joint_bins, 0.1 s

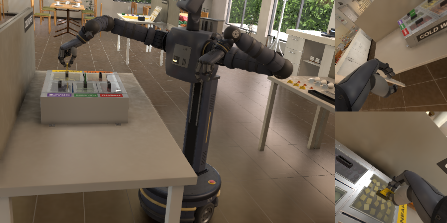R joints 106 39 -100 86 62 -81 79, 669 -254 172, 7 -3 -100, 87 -49 8, 4, tips 15 38 124, 23 57 125, 6 57 125, -10 43 56, -22 41 51. L joints 104 99 -71 129 99 -80 17, 370 371 220, 0 -1 -100, -96 26 0, 24, tips 15 -27 124, 23 -67 126, 7 -66 126, -10 -40 66, -21 -39 59. Torso joints 594. Base. Camera 1509 1255 576, -68 -65 -34, -71 70 9

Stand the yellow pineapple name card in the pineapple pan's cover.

129 128 128 128 128 127 127 32 128 126 128 128 130 128 128 130 128 128 128 130 128 128 128 128 128 128 128 128 128 128 64 128 128 128 128 128 128 128 128 128 128 128 128 128 128 128 128 128 128 128
